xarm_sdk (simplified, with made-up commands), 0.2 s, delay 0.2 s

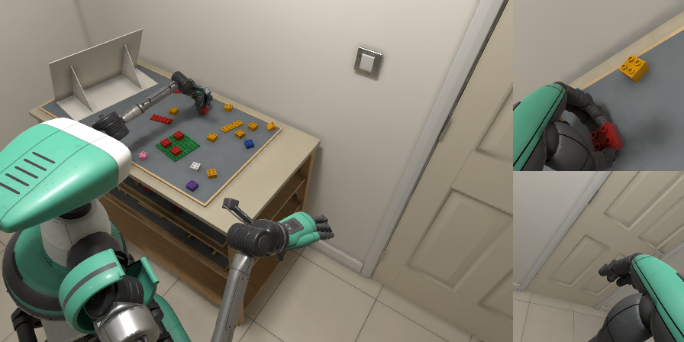R 470 -356 330, 27 0 -96, 96 1 27, 96, tips 15 -12 123, 21 106 124, 4 106 125, -13 107 122, -28 104 102. L 697 535 43, 0 1 -100, -87 -49 0, 26, tips 15 -26 124, 23 -67 125, 6 -67 125, -10 -40 59, -21 -39 54. Base. Camera 100 -685 1071, 41 55 -73, 82 -57 2
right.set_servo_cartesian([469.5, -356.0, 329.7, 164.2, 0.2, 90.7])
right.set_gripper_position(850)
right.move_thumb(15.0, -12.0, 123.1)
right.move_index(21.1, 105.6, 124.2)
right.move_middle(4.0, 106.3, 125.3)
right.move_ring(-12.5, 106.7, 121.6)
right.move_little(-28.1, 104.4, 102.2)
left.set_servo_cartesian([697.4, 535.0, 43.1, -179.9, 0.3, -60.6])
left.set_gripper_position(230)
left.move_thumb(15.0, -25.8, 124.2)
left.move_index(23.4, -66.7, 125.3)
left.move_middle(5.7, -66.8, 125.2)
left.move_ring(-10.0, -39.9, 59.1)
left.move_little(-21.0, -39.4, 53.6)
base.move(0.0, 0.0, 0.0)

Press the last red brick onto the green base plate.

right.set_servo_cartesian([469.3, -356.0, 329.8, 164.2, 0.2, 90.7])
left.set_servo_cartesian([669.9, 508.5, 75.5, -180.2, 0.1, -63.9])
left.set_gripper_position(99)
left.move_thumb(17.1, -50.3, 116.5)
left.move_index(21.8, -53.1, 121.4)
left.move_middle(5.3, -54.4, 120.7)
left.move_ring(-10.6, -41.7, 56.5)
left.move_little(-21.0, -40.4, 52.2)
base.move(0.1, -0.1, 0.0)
